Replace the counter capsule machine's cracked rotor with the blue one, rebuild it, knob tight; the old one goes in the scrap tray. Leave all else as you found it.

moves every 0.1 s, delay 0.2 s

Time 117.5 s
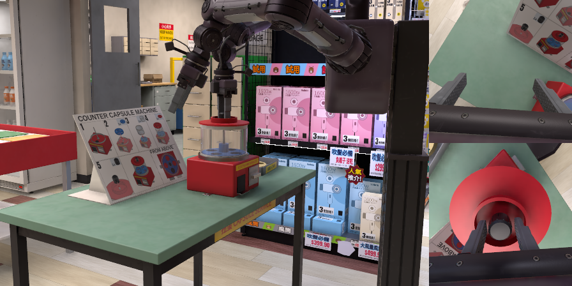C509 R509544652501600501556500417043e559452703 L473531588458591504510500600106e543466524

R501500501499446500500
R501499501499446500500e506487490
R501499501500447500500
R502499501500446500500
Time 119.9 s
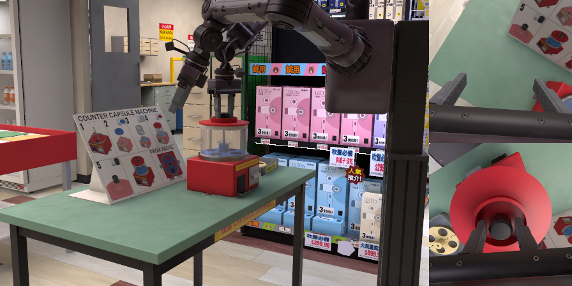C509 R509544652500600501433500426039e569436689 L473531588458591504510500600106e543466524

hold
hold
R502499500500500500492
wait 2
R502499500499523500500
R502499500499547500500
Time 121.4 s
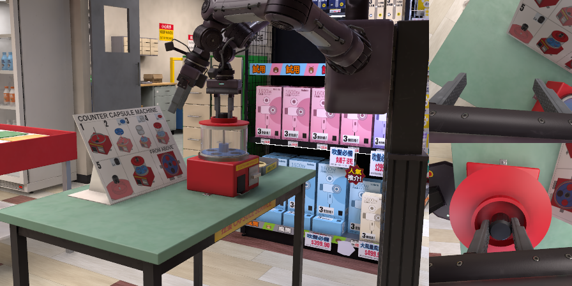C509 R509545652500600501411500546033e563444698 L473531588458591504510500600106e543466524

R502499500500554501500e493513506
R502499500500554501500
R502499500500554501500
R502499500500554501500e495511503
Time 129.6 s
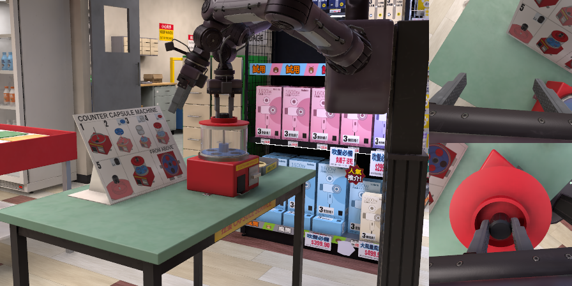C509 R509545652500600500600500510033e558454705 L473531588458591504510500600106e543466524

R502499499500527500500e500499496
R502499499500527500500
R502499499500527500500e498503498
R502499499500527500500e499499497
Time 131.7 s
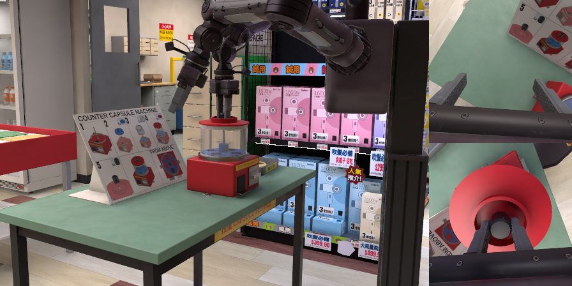C509 R508545652500600500556500417032e558454705 L473531588458591504510500600106e543466524

hold
hold
R501498501500501500500
R501492501
R501484501e506487494
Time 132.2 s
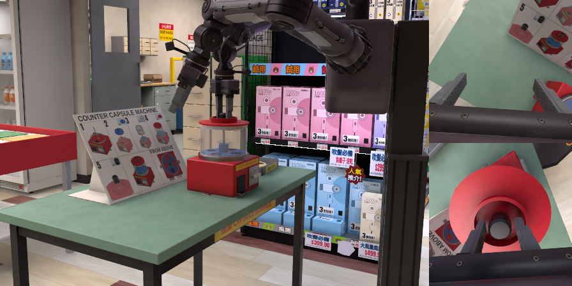C509 R509544652500600500556500417045e558455705 L473531587458591504510500600106e543466524

R502481503e509482493
R503483506500499500500e508486496
R502487516501496499500
R502490526503492497500
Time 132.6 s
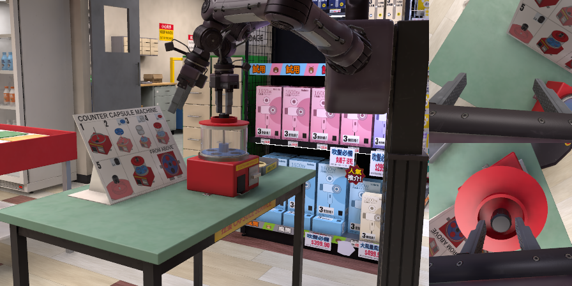C509 R509538652500600501555500417045e562448704 L473531587458591504510500600106e543466524

R502493535504489496500
R502494541505486495500
R503494545505485495500
R503494545505484495500e507490498
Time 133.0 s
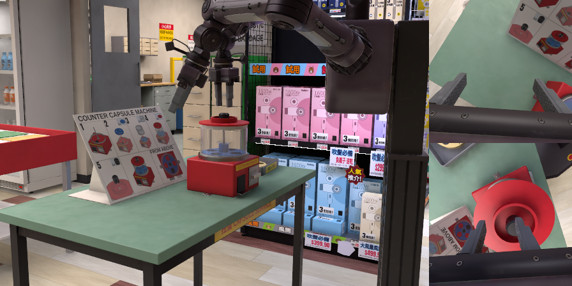C509 R509534665505600506566501425045e565444706 L473531588458591504510500600106e543466524

R503496543506485495500e506491494
R502497539506487496500e503494495
R502498534504489496500e502497497
R502498528503491497500
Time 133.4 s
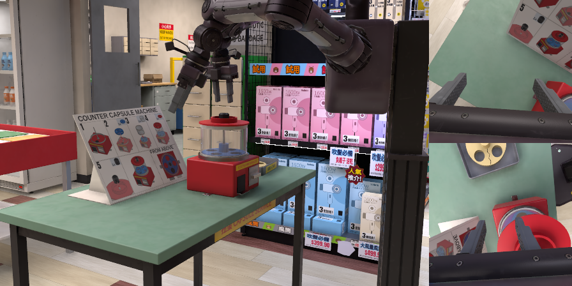C509 R509532684510598515582501443045e568440706 L473531588458591504510500600106e543466524

R502498521502494498500
R502498515
R502499508501499500500
hold
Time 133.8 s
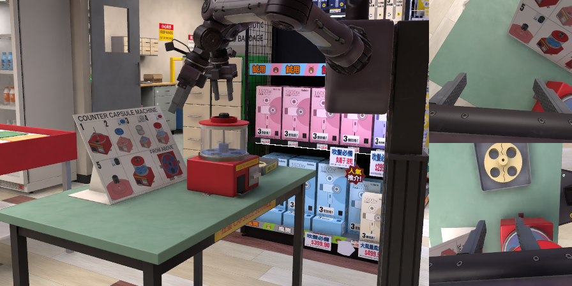C509 R509532695512597520588499453045e570439706 L473531588458591504510500600106e543466524

hold
hold
hold
hold
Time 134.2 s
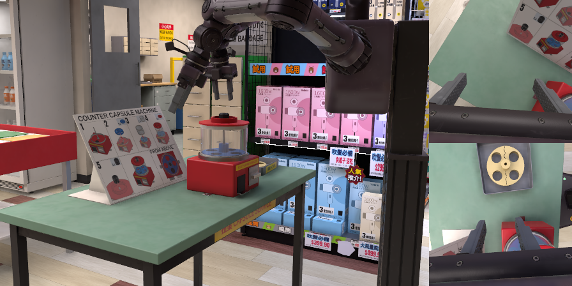C509 R509531696512597521588499453045e570439706 L473531587458591504510500600106e543466524

R501501501
hold
hold
hold
hold
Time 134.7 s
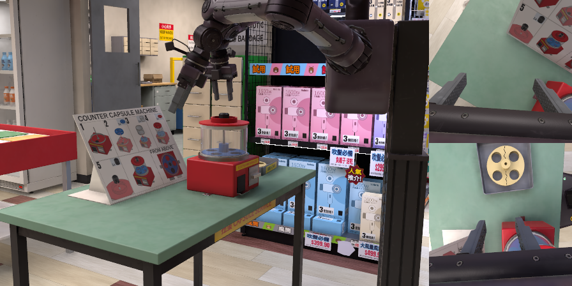C509 R509532696512597521588499453045e570439706 L473531588458591504510500600106e543466524

hold
hold
hold
hold
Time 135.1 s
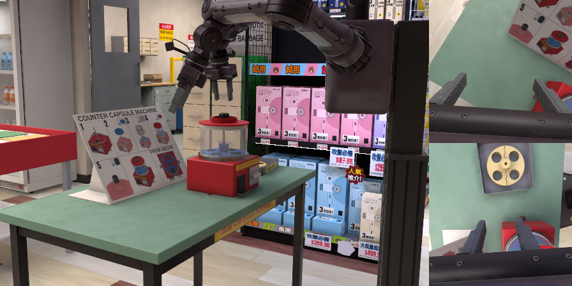C509 R509532696512597521588500453045e570439706 L473531588458591504510500600106e543466524

hold
hold
hold
hold
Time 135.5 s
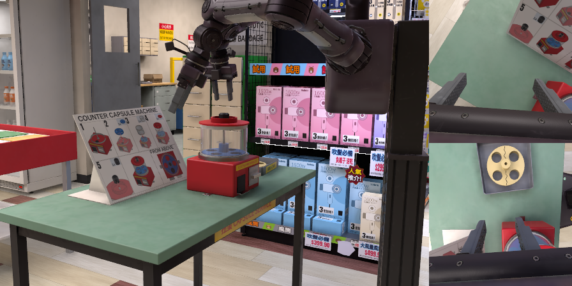C509 R509532696512597521588500453045e570439706 L473531588458591504510500600106e543466524

done
